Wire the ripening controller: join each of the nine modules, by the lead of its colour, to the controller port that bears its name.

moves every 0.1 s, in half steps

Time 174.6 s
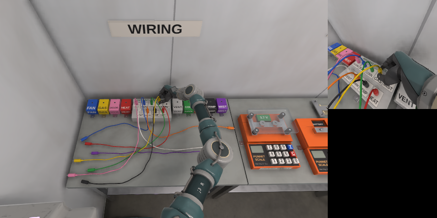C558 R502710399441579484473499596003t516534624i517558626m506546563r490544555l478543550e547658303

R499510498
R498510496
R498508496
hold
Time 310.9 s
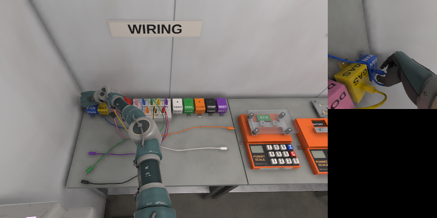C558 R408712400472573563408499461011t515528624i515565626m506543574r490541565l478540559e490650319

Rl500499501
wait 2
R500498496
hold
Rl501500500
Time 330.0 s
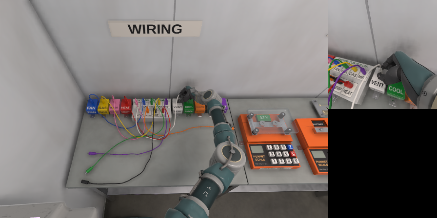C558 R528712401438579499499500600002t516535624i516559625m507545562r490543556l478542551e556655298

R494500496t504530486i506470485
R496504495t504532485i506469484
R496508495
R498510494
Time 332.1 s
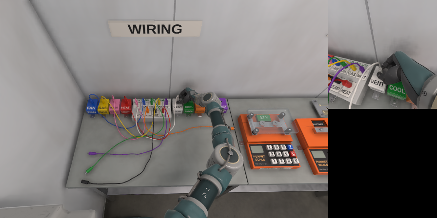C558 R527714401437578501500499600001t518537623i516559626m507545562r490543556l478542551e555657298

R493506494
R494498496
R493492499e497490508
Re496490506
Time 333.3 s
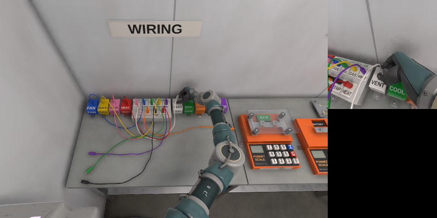C558 R527713402438579499499500600004t516533624i516561626m507545563r490543556l478542551e555655298

Rt501499500i500502500
Rt500495500i499505500m500500502r500499501l500499501
Rt499493500r500499502
Rt499495500m500499507r500498506l500499504
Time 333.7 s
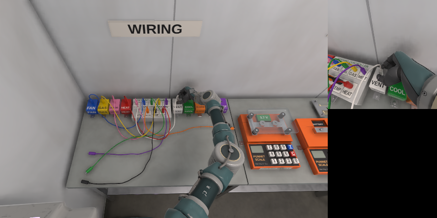C558 R527713402438579499499500600011t516529624i515565626m507545564r490542557l478541551e555655298

Rt499498500m500499504r500499504
Rm500499507r500499506l501499506
Rm500500505r500499505l501500503
Rm500500505r500498503l500500503
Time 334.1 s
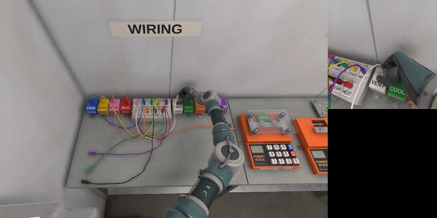C558 R527713402438579499499500600013t515527624i515567626m507543572r490541564l479540557e555655298

Rr500500502l500500502
R501496497r500500501
R512480497
R523460497l501499501
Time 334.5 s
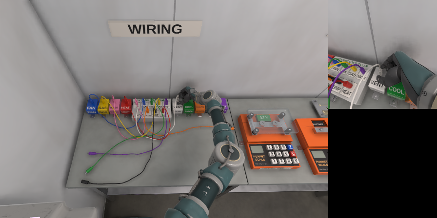C558 R528712402438579499499500600013t515527624i515567626m507543574r490540566l478540559e555654298

R533432497
R535410496500498500500
R517402489500492500500
R486410477500484500500
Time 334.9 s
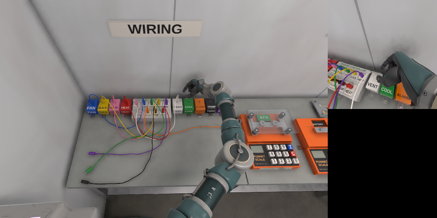C558 R535696401438578498497500600013t515527624i515567626m507543574r490540566l479539560e560647297

R450438458500478500500e522472485
R424466440500476500500e528480478
R413486430500476500500e528488473
R410492429500478500500
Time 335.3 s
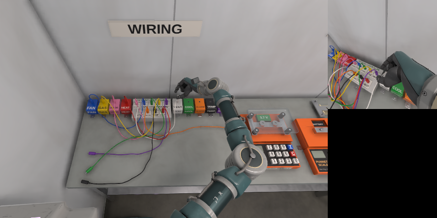C558 R521687390439579488481500598013t515527624i515567626m507543574r490540566l479539560e566642291

R408500429500480500500
R408506429498482501500
R408510429498484501500
R411510431501484502500
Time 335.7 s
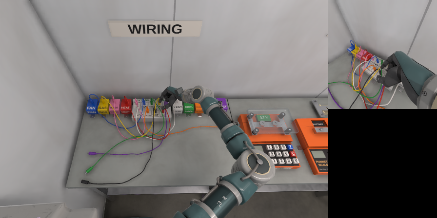C558 R502688375441578479468501595013t515527624i515567626m507543574r490540566l479539560e569642287

R411510431501484502500e503496497
R411514431500484500500e500496500
R409514431500484500500e494504507
R408518429498484501500e491508510
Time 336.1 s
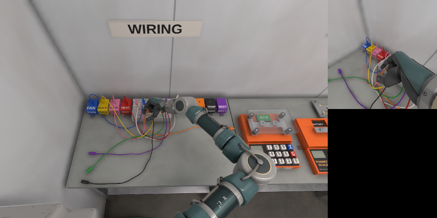C558 R484691361444578473457500590013t515527624i515567626m507543574r490540566l479539560e569641287

R410520429498484501500e487504516
R411522431500484500500
R411522431500486500500
R411524431500486500500
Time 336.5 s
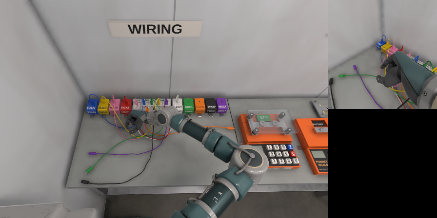C558 R465695346447578466447501585013t515527624i515567626m507543574r490540566l479539560e566642291

R411526431500484500500
R413530430500484500500e465506536
R414532432500484500500e455504542
R414534433500484500500
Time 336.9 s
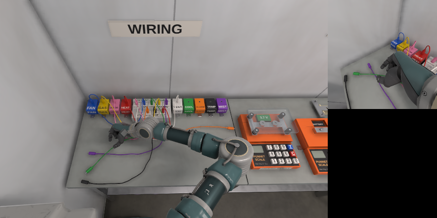C558 R447702332451578460438501578013t515527624i515567626m507543574r490540566l479539560e558643299

R417538435501482502500
R422542437501484502500
R435542447500486500500
R450540458500486500500
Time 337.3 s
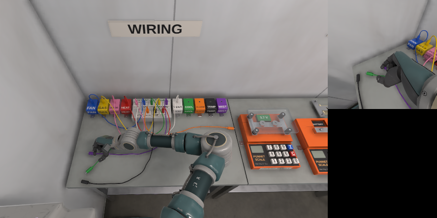C558 R431710320456577455429500570013t515527624i515567626m507543574r490540566l479539560e546649307

R466536471
R479528480
R491516489500500500500
hold
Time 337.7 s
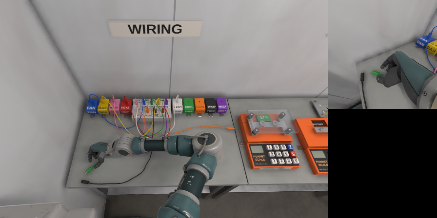C558 R427716315457577453426500568013t515527624i515567626m507543574r490540566l479539560e542654308

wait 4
R497500499
hold
hold
hold
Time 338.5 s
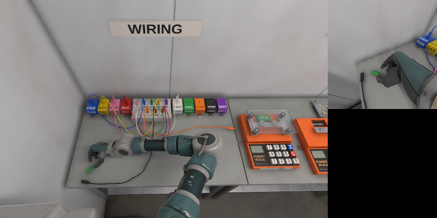C558 R427716316457577453426500568013t515527624i515567626m507543574r490540566l479539560e542654308

R485514489
R473528481500502500500
R469540478500504500500
R475542480
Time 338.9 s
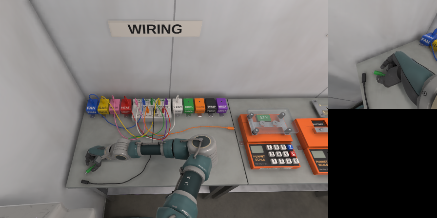C558 R423721313457577453427500569013t515527624i515567626m507543574r490540566l479539560e539660308

R483536485e485530495
R490526491e490518497
R496514495e496508500
Re498502501
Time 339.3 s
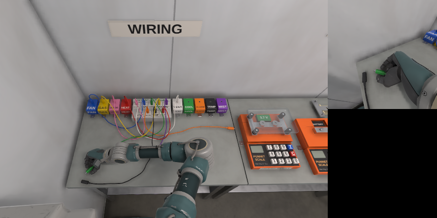C558 R421726312456577454428500569013t516527624i515566626m507543574r490540566l479539560e537664307

hold
hold
R500506494t499504500i500494500
R500502494
Rt499504500i501493499
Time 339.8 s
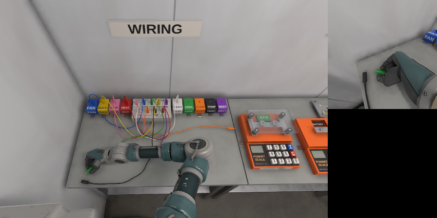C558 R421726311456577454428500569007t516530624i515562626m507543574r490540566l479539560e537664307

R498502496t499504500i501493499
Ri501494500
Rt499499500i500499500
Rt500510497i501491497m500500499r500500499l500500499
